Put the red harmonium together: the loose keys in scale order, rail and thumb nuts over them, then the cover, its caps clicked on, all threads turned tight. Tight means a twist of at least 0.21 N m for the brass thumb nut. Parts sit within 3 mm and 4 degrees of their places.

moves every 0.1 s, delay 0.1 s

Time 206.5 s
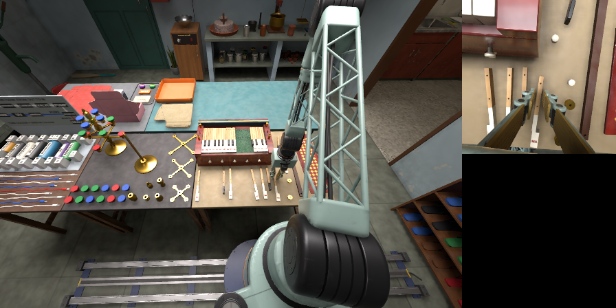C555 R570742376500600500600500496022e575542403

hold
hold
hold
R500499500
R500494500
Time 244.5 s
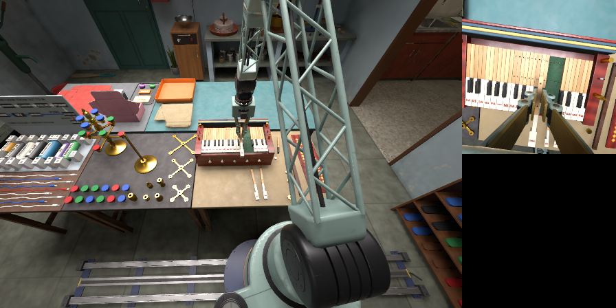C555 R515697429499600498600501503011e523504383

R513505537
R509513525
R505517512
R501515503
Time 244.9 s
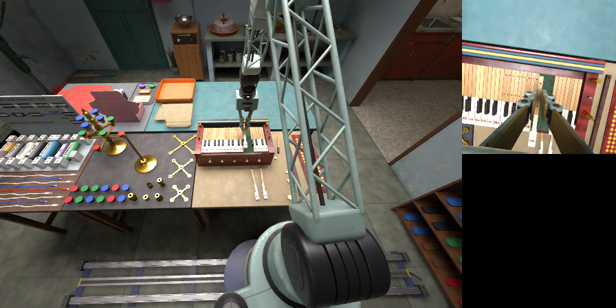C555 R520699443500600498600500503011e528510388

hold
hold
R500499500
hold
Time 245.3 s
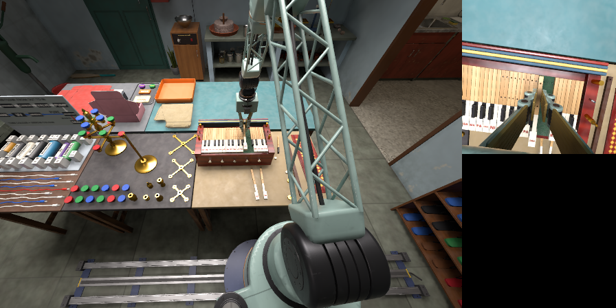C555 R520702443500600500600500503011e527512390

R500502500
R500503500
R500505500
R500505500
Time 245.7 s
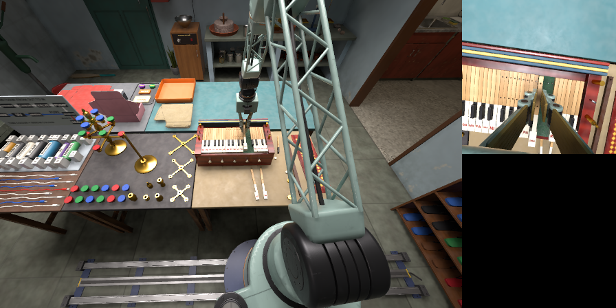C555 R520703443500600500600500503011e527513390

R500506500
R500506500
R500505500
R500504500
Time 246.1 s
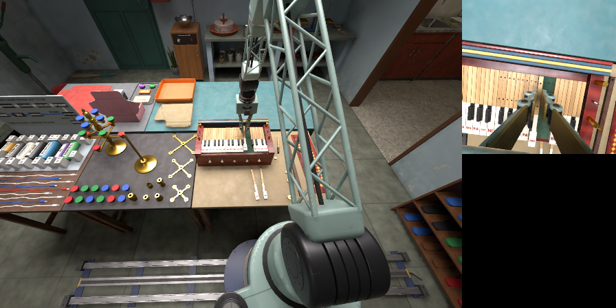C555 R520705443500600500600500503011e527515391

R499504500
R499504500
R500503500
R500501500
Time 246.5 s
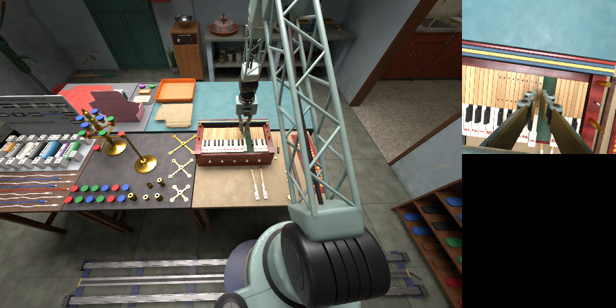C555 R520707443500600500600500503011e527516392

hold
hold
R500500500500500500511
hold
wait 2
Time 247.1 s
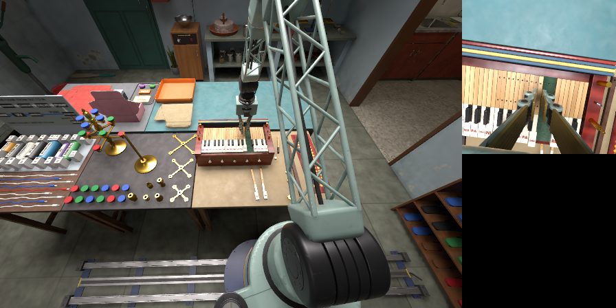C555 R520707443500600500600500503012e527517392

hold
hold
R500497500
R500493500
R503489500
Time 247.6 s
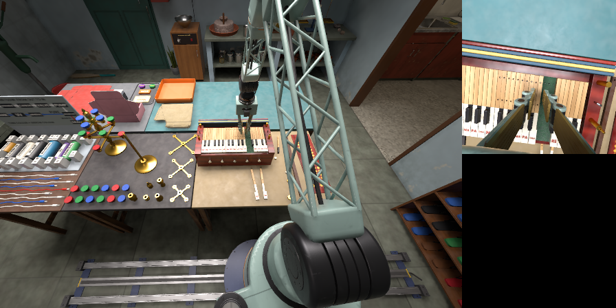C555 R520707443500600500600500503022e527515391

R507487501
R518487502500501500500
R531490504500502500500
R544491506500503500500
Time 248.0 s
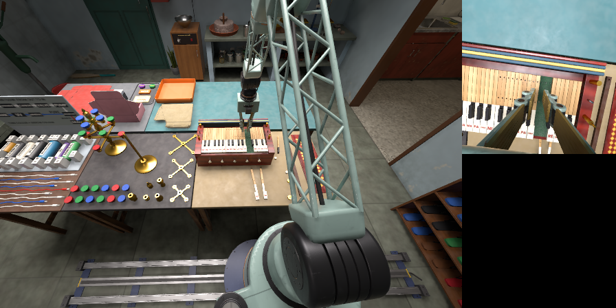C555 R523702444500600500600500502022e530512390

R551491507500504500500
R554491508500504500500
R555493508500504500500
R556498508499504499500
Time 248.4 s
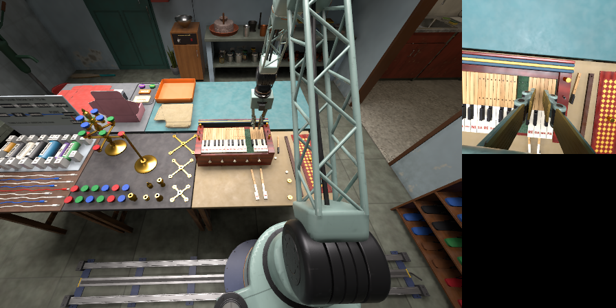C555 R543698447499600500600501497022e544510390

R556502507499504499500
R554509507500504499500
R552517507501504498500
R547527507501504498500
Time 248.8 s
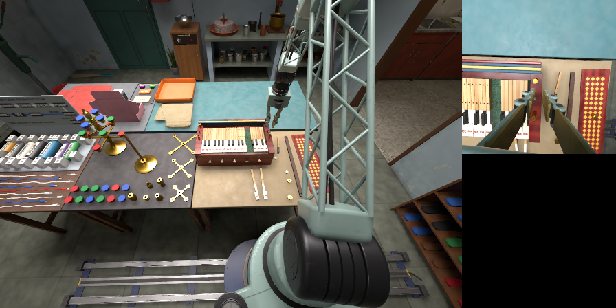C555 R569700450498600499600501491022e565515391

R539537506
R531545504501502499500
R522551503501502498500
R513552502
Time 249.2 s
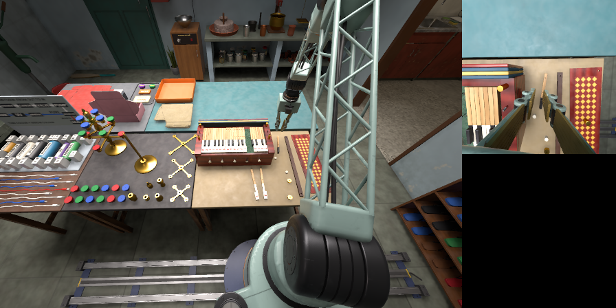C555 R583713452498600499599501487022e574525396

R506550501
R502540500
R500528499
R499516500
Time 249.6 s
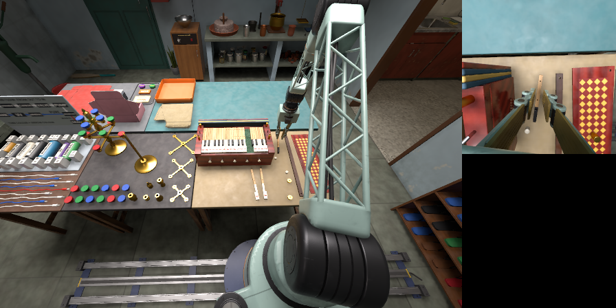C555 R587732453499600499599500486022e577542402

hold
R499501501
hold
hold
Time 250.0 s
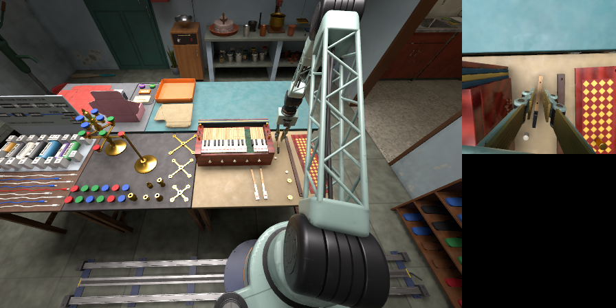C555 R587736453500600500599500486022e577545404

R500507499
R500513499
R500515500
R500510500
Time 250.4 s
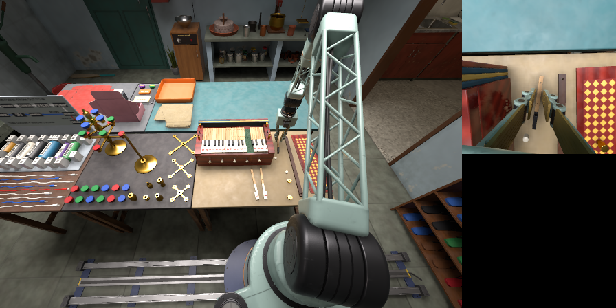C555 R587739453500600500599500486022e577547404

R500504500
R500502500
hold
R500500500500500500478
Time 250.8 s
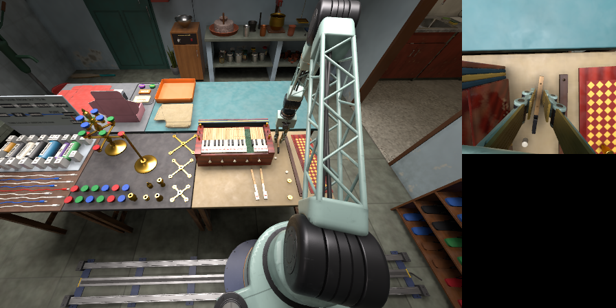C555 R587742453500600500599500486022e577550405

hold
hold
hold
hold
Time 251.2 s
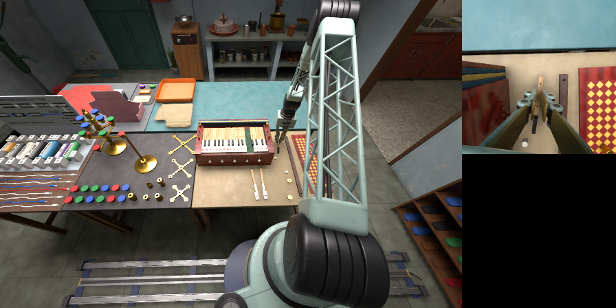C555 R587742453500600500599500486011e577550405

hold
R500499500
R500494500
R500489500
R500484500
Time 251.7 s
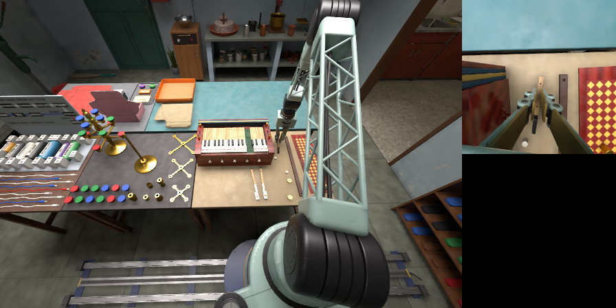C555 R587741453500600500599500486011e577548404

R500481500
R499471500
R498460500
R496450499
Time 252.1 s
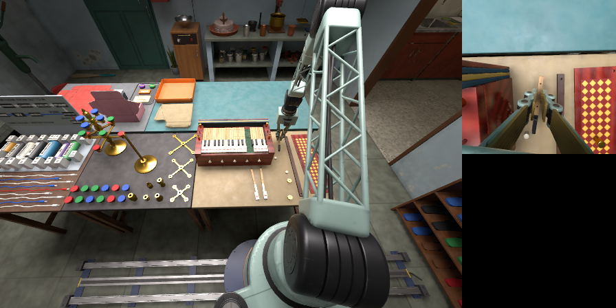C555 R587731453501600501599500486011e576538401

R494446499
R490445499
R485445499498499501500
R478448497498498501500
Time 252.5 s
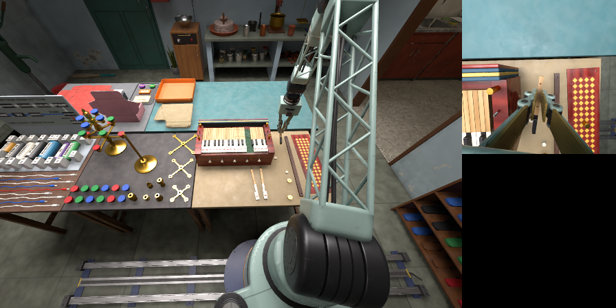C555 R584708452501600501599500486011e572519393

R472452496499498501500
R462461495499497500500
R454473494499496500500
R447490493498496500500
